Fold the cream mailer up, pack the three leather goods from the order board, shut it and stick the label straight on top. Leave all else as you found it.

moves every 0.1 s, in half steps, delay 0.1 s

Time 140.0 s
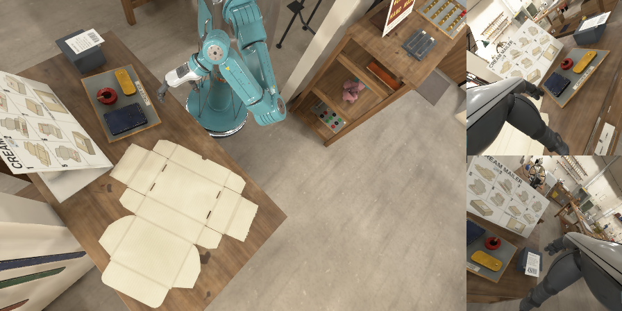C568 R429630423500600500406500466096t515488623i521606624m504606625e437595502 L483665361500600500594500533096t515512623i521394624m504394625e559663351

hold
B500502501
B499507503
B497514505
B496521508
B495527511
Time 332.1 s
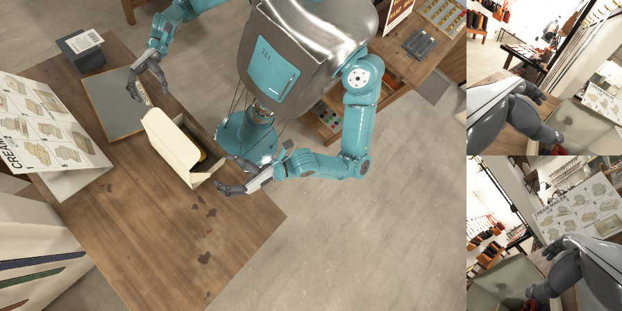C568 R462655351540534415409502458060t515510624i521585626m505585625e478667468 L520655292415533541543498590065t515496624i521416625m504416625e637668307

R479488492506478532500t500502500i500497500m500496500 L495488476469522495500t500495500i500503500m500502500
R477488494506478532500t500501500i500496500 L495488478469522495500t501482499i500512499m500507499
R477488494505478530500 L493488479469522495500t500498500i500502500m500502500
R479490494505478530500t500498500 L492488480469522495500t500494500i500504500m500503500
R481488491506478532500 L492488481469522495500t499504500i500495500m500498500
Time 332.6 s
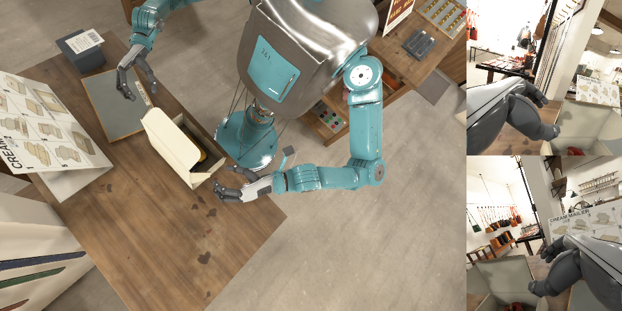C568 R457653350545548425420483442051t515515624i521580625m505581625e471658468 L519653287425548546559518579045t516483624i521424625m505421625e637659300

R481488493506478532500 L494488481469522495500i500497500
R481488493506476532500 L494488481469522495500
R481490493506476532500 L492488481469524493500
R482490489506478532500 L490490482469524493500
R486492488506478532500 L487492485467522495500
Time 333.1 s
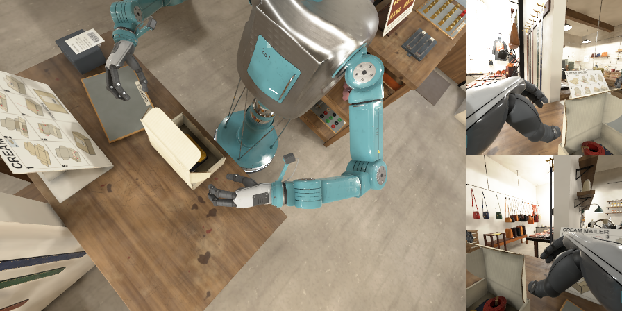C568 R452650348543564437442466426052t515514624i521580625m505581625e467652462 L518650282437564544575534557052t515487624i521420625m504420625e631653295

R491494484505478530500 L484494490467522495500
R495496478505478530500 L480494496469522495500
R499496475506478532500 L477496499469522495500
R501496475506478532500 L475498499469522495500
R499498475506478532500 L475498501469522495500
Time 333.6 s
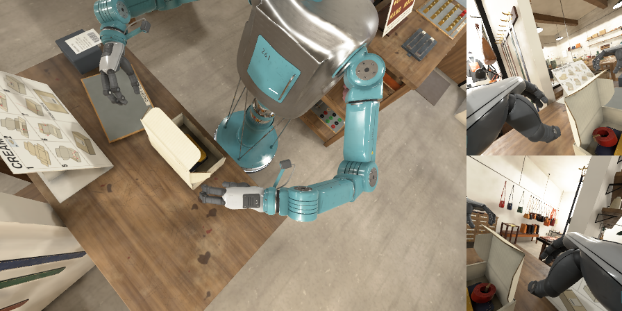C568 R450650344535578448469457415052t515514624i521580625m505581625e464649451 L513649279449578535586543529052t515487624i521420625m504419625e620650293

R499498475506478532500 L475496501469522495500
R501498475505478530500 L477498499469522495500
R501498475505478530500 L477498499469522495500
R501498475506478532500 L475498501469522495500
R501498477506478532500 L475498501469520495500
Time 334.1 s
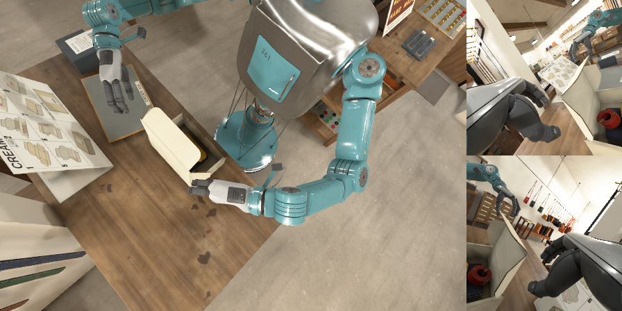C568 R449649337519589459503458409052t515514624i521580625m505581625e463644437 L507649279460589519591542495052t515487624i521420625m504419625e607645291

R508506472506482525500 L473506508474516496500
R521520466503488516500 L467520521482512497500
R531532463502494508500 L463532530
R534536467 L464536534
R526528475 L475528527
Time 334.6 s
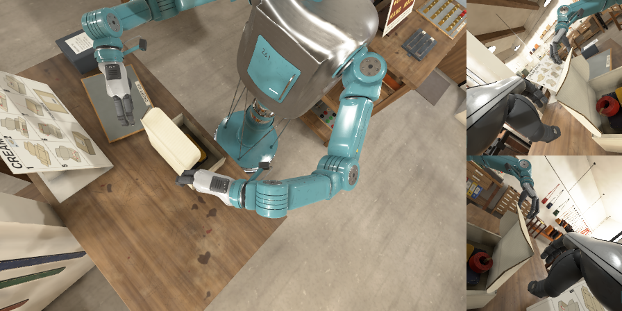C568 R453654329509593464521463409052t515514624i521580625m505581625e465644429 L499654283464593509590537479052t515487624i521420625m504419625e599645293

R513514488 L488514514500500500500
hold
hold
hold
R512500498 L497500511
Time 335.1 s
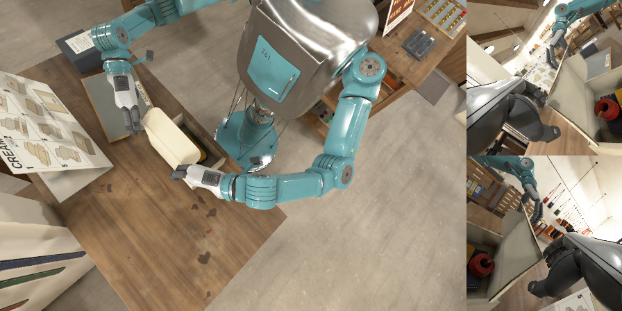C568 R456657326509593464521463409052t515514624i521580625m505581625e465645428 L496657286464593509590537479052t515487624i521420625m504419625e598646294

R525500494500502500500 L493500525
R531502492 L491500532
R531502492e499500503 L490502530
R522500489 L490502522
R513498488 L488500514t501499500
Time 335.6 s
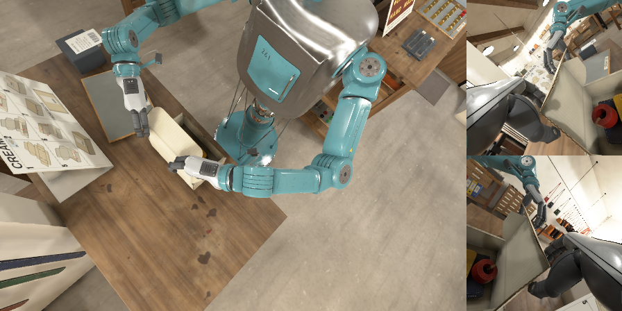C568 R462657325508593464520464409053t514512624i521580625m505581625e465645429 L494657292464593508590537479054t514489624i521420625m504419625e598647294

R507500489 L490500507t502498500
L493500504t502496500
Rt502504500 Lt503495500
R501500497
Rt502505501 Lt504494500
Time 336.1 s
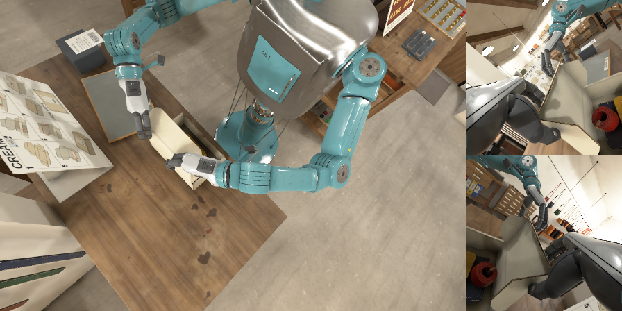C568 R463657323508593464520464409054t514511624i521580625m505581625e466645428 L493657293464593508590537479055t513490624i521420625m504419625e596647295

hold
Lt504493500
Rt503505500
Rt503506500
Lt504493500
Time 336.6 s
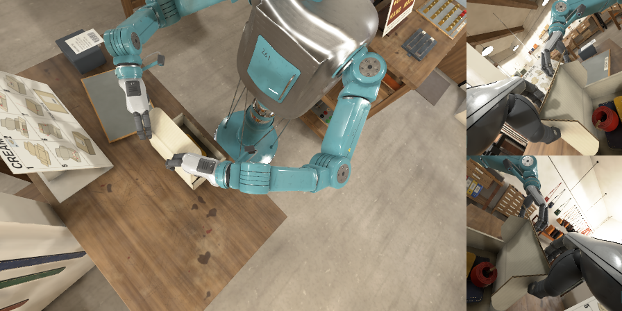C568 R463657323508593465520464409053t514512625i521580625m505581625e466645427 L493657293464593508590537478054t514488624i521420625m504419625e596647295

Rt503506499
hold
Lt504493500
hold
hold
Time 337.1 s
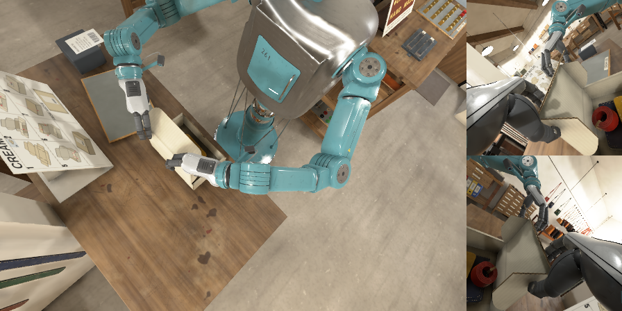C568 R463657323508593465520464409052t515513624i521580625m505581625e466645427 L493657293464593508590537478052t515487624i521420625m504419625e596647295

R513502509 L510502514
R527506519498498501500 L523506526t504493500
R535512525 L530512535
R535516527 L528516535e539512496
R531522526 L525522532t504495500
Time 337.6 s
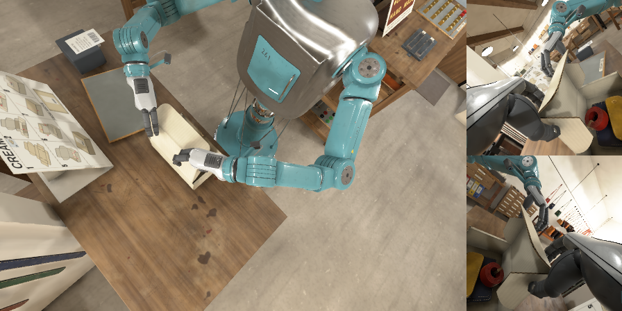C568 R468659327507593464521463409052t515513624i521580625m505581625e465647432 L498658298464593508590537479051t515485624i521420625m504419625e601649294

R529526525 L524526530
R526528523 L523530526
R521528521 L521530521t503498500
R512520511t503502501i501500500 L512520513
R506510505 Lt501499500
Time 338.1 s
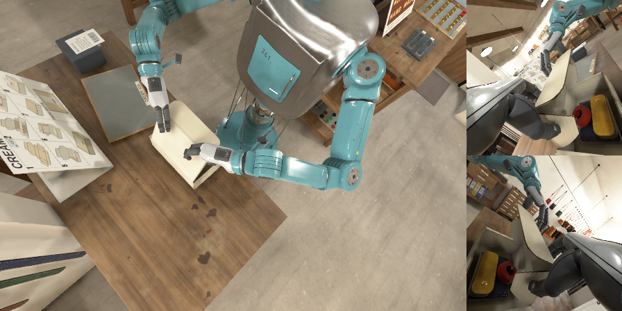C568 R474665333508593464521463409050t515515624i521580625m505581625e466652439 L504665304464593508590537479049t517484625i521419625m504419625e609653294

R502504499 L500502500500500500500t501500500
Rt502501500
R503506501t501501500 L501504502t500501500
R507518508 L507516508
R514530517 L515530516500498500500t499500500
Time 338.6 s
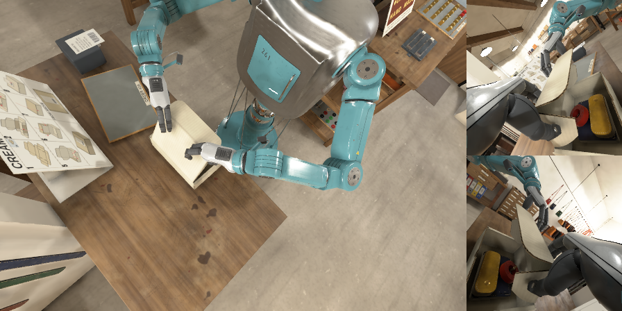C568 R475666334508593464521463410051t516514625i521581625m505581625e466652440 L504666305464593508590537479051t517486625i521419625m504419625e610654295

R515538521t501501500i500499500 L520538517
R513540521t500501500 L519538515
R508538520 L518538509t500499500i500501500
R506538519t500501499i500498500 L517536507t500499500
R503536518 L518534503t500500499
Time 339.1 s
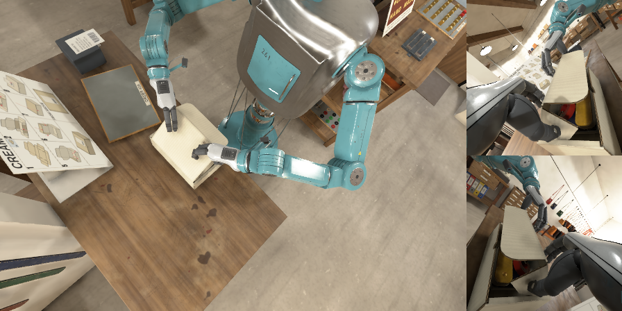C568 R478676340508593464521463410053t515514625i521582625m505581625e468657448 L510676309463593508590538479052t515486625i521419625m504419625e618658297

R499532517t500501499 L518532498t501500500
R493532517i500496500 L519530492t500501500i500502500
R486526517t500499500 L517524488
R486494510i499495500 L509492487
R485456500t499499501 L500454485
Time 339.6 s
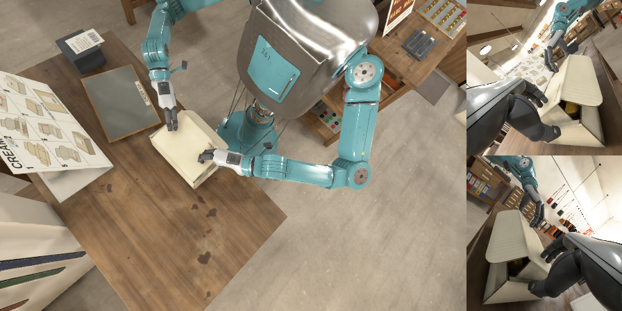C568 R477682344508593464521463410051t516515624i521582625m505581625e469659452 L514682307463593508590537479052t515487624i521419625m504419625e623660298

R482434491 L490434482
R476432484 L485434478i500499500
R469440482i501500500 L482440470
R461448483i501502500 L484448461
R457460490 L493460456
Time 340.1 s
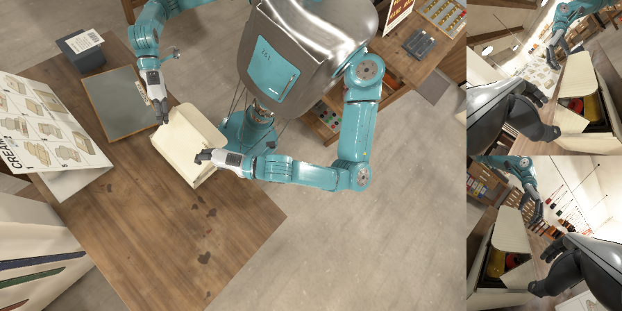C568 R471667341508593464521463409051t515514625i521578625m505581625e466653448 L511666301464593508590537479052t515487624i521420625m504419625e618654294

R458472500i500502500 L500472460
R474486504 L502486474
hold
R500500500500500500500
hold
R500500500
hold
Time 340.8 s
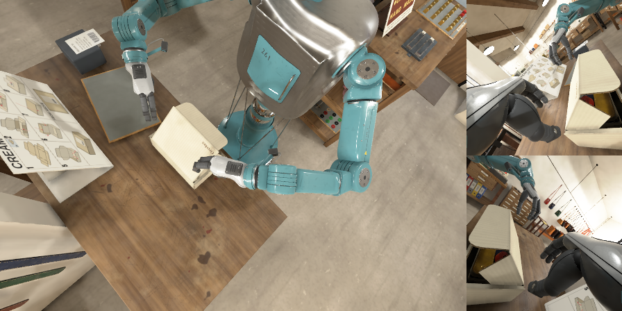C568 R464662340508593464521463409052t515514625i521580625m505581625e464650445 L510661294464593508590537479052t515487624i521420625m504419625e615650293

R504476499500502500500t500494500i500506500m500505500 L484506495502506506500t500499500i500501500
R510434497502504499500t500489500i500511500m500511500 L453516483507518515500t500491499i500505500m500502500
R523426493504514499500t500486500i500513500m500513500e485458486 L429524474508528520500t500498500i500502500
R544456486508526500500 L420526470509530522500t500494500i500504500m500502500
R558486484510534499500 L421532481507526523500t500502500i500500501m500502500
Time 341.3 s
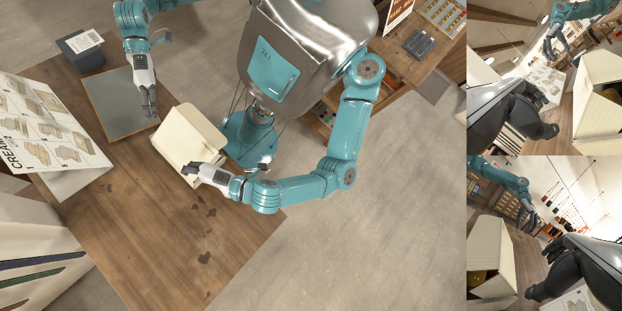C568 R467650339506594466514465407075t515502625i521592626m504592625e463644443 L499665290456588518582548469045t515482624i521423625m504421625e606653295

R562498483510536499500 L425548494506522519500i500500501
R560502484510536497500 L432562511504514513500i500499500
R560504484510536497500 L446568529500506506500
R562504483510536499500 L462568539
R564502482510538499500 L473558542
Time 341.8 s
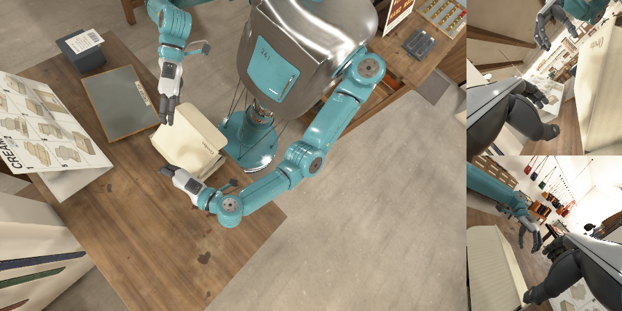C568 R483651335497597474483474405080t515499625i521594626m505594625e463642434 L482678294449581529570559460046t515484624i521423626m505423625e581654305

R564502482508538500500 L482544535
R563506480510536499500 L491522519
R563520474508530500500
R564546463506520500500
R552554465504510499500
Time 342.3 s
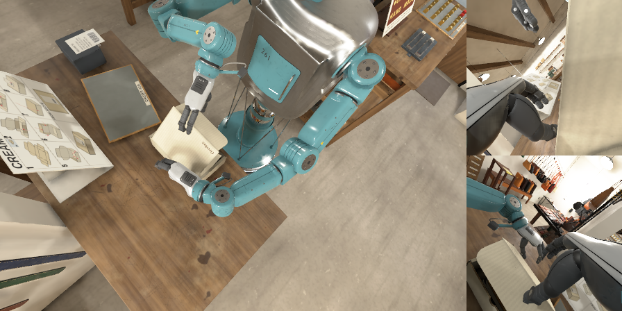C568 R501655329491598484453482414080t515499625i521594626m505594625e473642409 L479686299449581528570558460046t515484624i521423626m505423625e579658309

R528532481502504499500
hold
R500500500
hold
R497506497 L503500501
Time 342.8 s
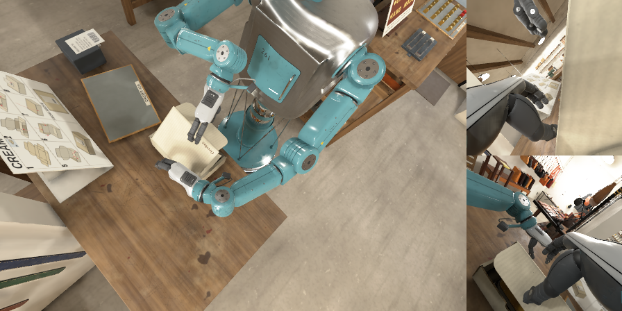C568 R504660326491598485451483414080t515499625i521594626m505594625e476643406 L479686299449581528570558460046t515484624i521423626m505423625e579658309

R492518496496500501500 L507500510
R492528496493500504500 L510500514
R496532501488500508500
R498534501486500509500 L503500501
R497538499489498505500t500501500
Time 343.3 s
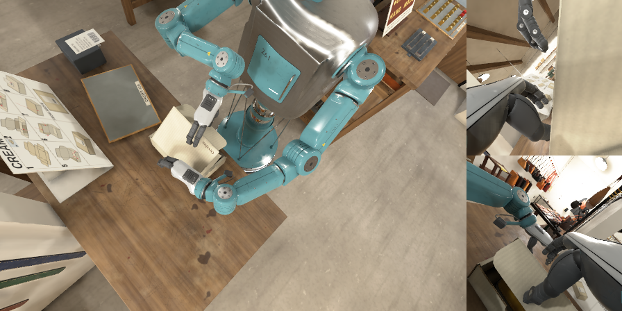C568 R503665325487597479452475416080t515499625i521594626m505594625e475647409 L480686301449581528571558460046t515484624i521423626m505423625e582660309

R491538492500500500500e499512511
R485536484516500491500t500501499 Lt500500501
R483532478525500486500t500502499
R483532478525500486500 Lt501500501
R486524483517500488500 Lt501500500
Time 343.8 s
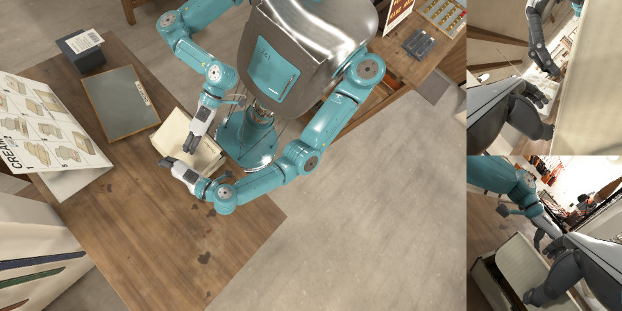C568 R500675322494599491451489413081t515498624i521594626m505594625e477649408 L480686301449581528570558460046t514484625i521423626m505423625e582660309

R491512492
R497504497t500503501
hold
R499502498500500500500
Lt502500500
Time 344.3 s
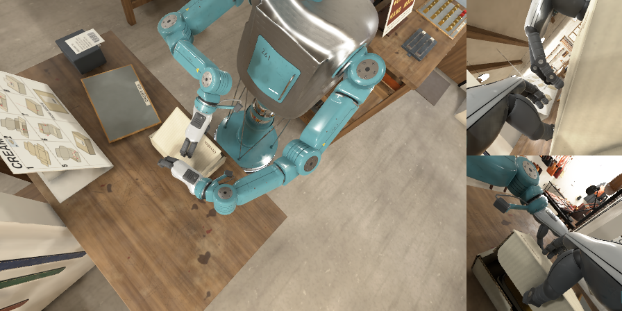C568 R499677321497600494451493413081t515498624i521594626m505594625e477649407 L480686301449581528570558460046t514484625i521423626m505423625e582660309

Rt500504501
R498504501499500503500
R498514501495500504500t500505501
R501520502493500504500
R503522503495500504500t499506501
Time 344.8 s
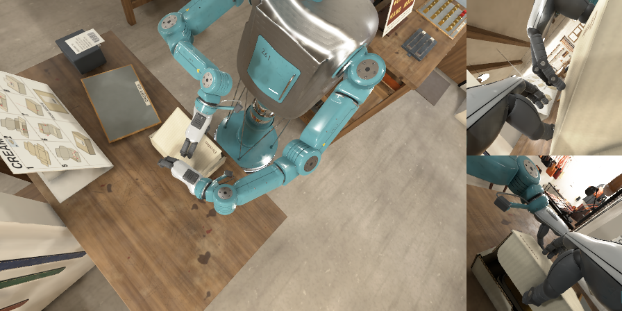C568 R499678321496600493451492413081t516498624i521594626m505594625e477649408 L480686301449581528570558460046t515483625i521423626m505423625e582660309

R504520505495500504500
R504518505
R504516505498500501500t499506500
R503514503t500503500
Rt500504501i500495501m500497501
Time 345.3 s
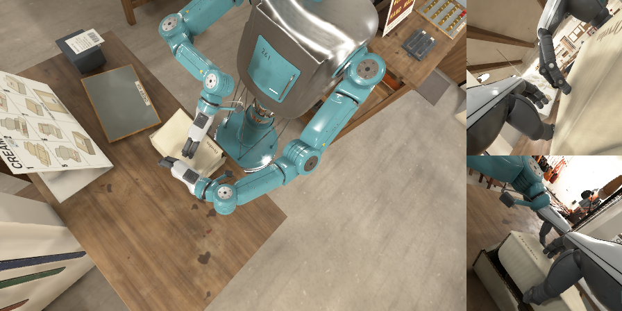C568 R500681322493599488451486414082t515499624i521596625m504596625e477652410 L480686301449581528570558460046t515484625i521423626m505423625e582660309

Rt500506501i500494501m500496500
Lt502500499
hold
hold
Lt502501500
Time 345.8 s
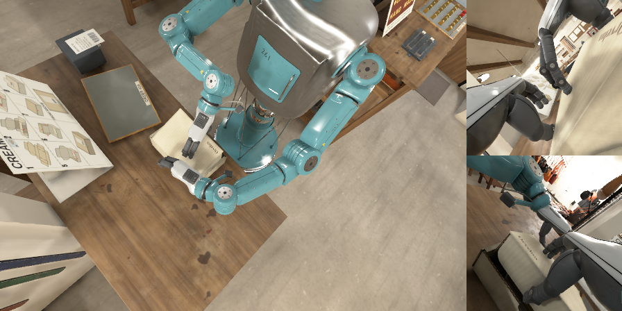C568 R500681322493599488451486414081t515499625i521595625m504595625e477653410 L480686301449581528570558460045t515483624i521423626m505423625e582660309

R501510504t500503500i500497500m500498500
R504512505t500501500i500499500m500499500
R504514507506500498500t500499500i500501500m500501500 Lt502502501
R505516511t500499500i500501500m500501500
R506516513507500496500t499499500i500501500m500501500
R506516513t499499501i500501501m500501501
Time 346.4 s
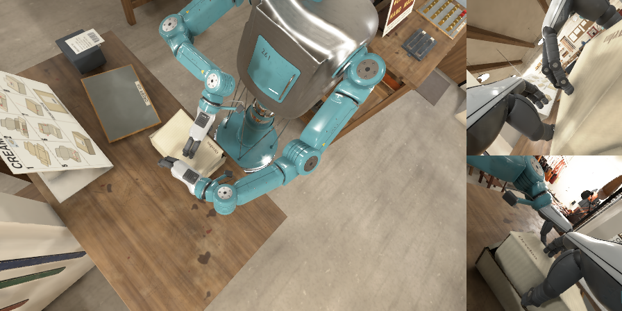C568 R501682323493599488451486414089t516495624i521600624m504600624e477653411 L480686301449581528570558460046t515484624i521423626m505423625e582660309

R506516513t499493499i500503501m500506501
R505518511506500498500i500503500m500507501
R504520505507500496500i500504499 Lt501500500
R501520502507500496500t500497499m499503500
R501518504507500496500i500504498
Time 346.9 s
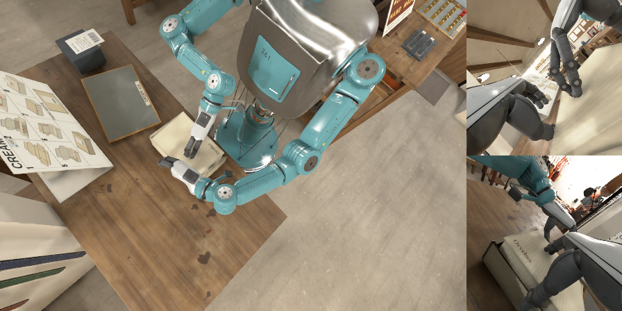C568 R502685325495599491451490414096t515489623i521604625m504609625e478655412 L480686301449581528570558460046t516484624i521423626m505423625e582660309

R501516504508500498500m499500501
R501516502 Lt501500500
Rm500497501
R501504502503500497500i500503499m500497501e497492499
R501492502i500502499m500496501
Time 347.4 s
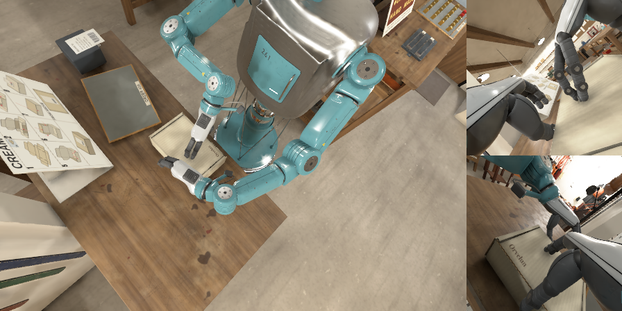C568 R503686326495600493451491413096t515488623i521604625m504610625e478655412 L480686301449581528570558460046t516484624i521423626m505423625e582660309

R500474500m500495501 Lt501500500
R500450500 Lt501500500
R500450500m500499500 Lt500499500
R500472500m500501500 Lt499500500
R502492499
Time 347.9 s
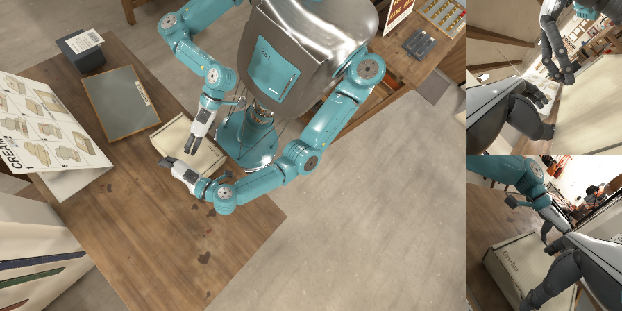C568 R502678326497600494451493413096t515488623i521602625m504606626e477651410 L480686301449581528570558460046t516484624i521423626m505423625e582660309

hold
R500500500
hold
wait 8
R481472520497498499500t500509502i500498500m500496500 L498468488
R459448544495496497500t500514502i500493500m500490500 L501436477
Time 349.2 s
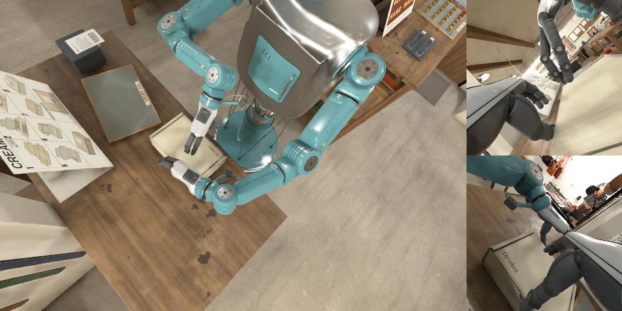C568 R502677326497600494451493413096t515488623i521602625m504606626e477650409 L480685301449581529571558460046t515484624i521423626m505423625e582660309

R439454567491494497500t500516501i500492499m500488499 L518422478e522472468
R431476580490494495500t500511500i501494499m500489500 L540432488502502499500e544486466
R428486585490492495500t500509500i501492499m500489500 L562450498503506501500
R426488586490492495500t500510500i500488500m500488500e466488634 L574472509503508503500
R424488586490492495500t500506500i500488500m500488500e476480639 L581488517504510505500
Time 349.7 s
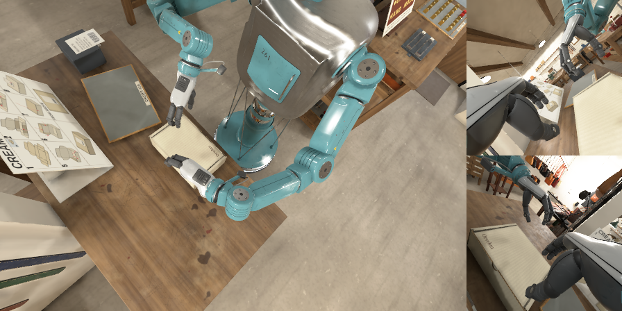C568 R486668345501599485456487411067t515507625i521589625m504590626e466649432 L490669297449581530569559459046t515484624i521423626m505423625e590656302

R424488586490494495500i500495500m500495500e491474639 L579494519504512505500
R425488584490494495500t500502500i500497500m500496500e502468635 L550498512
R425488584490494495500i500498500m500499500 L518500503
R424490584490494495500t501511499i500491499m500495499
R424492586489496497500t500500499i500499500m500499500
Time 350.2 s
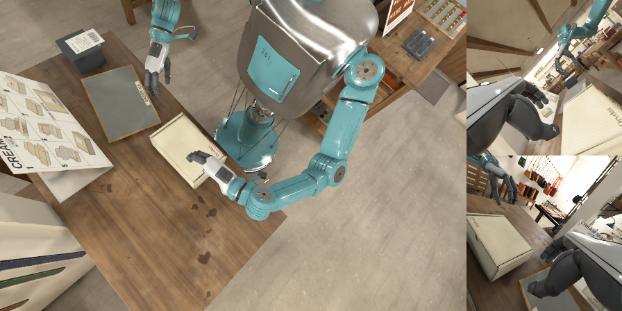C568 R466665367506597476461480410052t515513625i521579625m504580625e464641469 L503668300449579534565561456046t515484624i521423626m505423625e604661300

R427492588490500501500t500499500i500502500
R427494588490502503500t500496500
R428496585491506505500i500502500 L500500500
R428498585490510509500
R431502588491514513500
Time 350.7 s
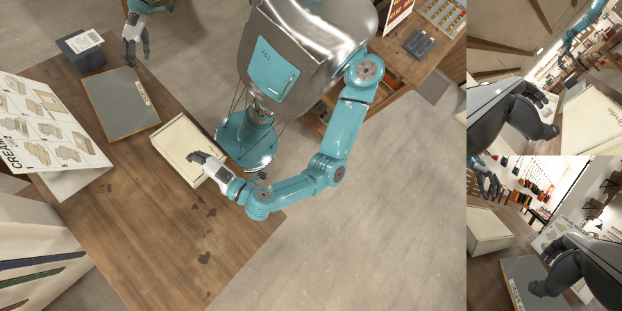C568 R447663390503594466460471413050t515514624i521579625m504579625e474625495 L503668301449579534565562456046t515484624i521423626m505423625e603661300

R431504588492518515500
R433506588493522517500
R436508585493524519500
R445508573495522518500
R456508560496518514500
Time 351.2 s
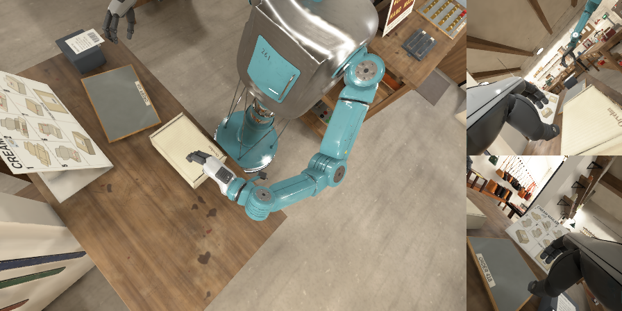C568 R429664413482590461450458424050t515514624i521579625m504579625e486608505 L503668301449579534565562456046t515484624i521423626m505423625e603661300

R462508552496516514500e510462497
R458508559496518516500e505454490
R447512573496524520500e504466492 L500500500
R436512585493528523500
R434512590493530523500
